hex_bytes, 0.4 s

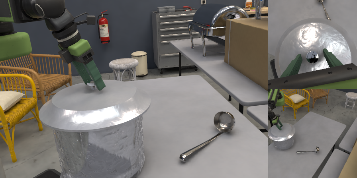R -143 251 773, 29 93 23, 62 0 -79, 70. Camera 1287, -3 34 94, 100 8 0

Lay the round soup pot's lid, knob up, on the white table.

8067FB805800800800B39
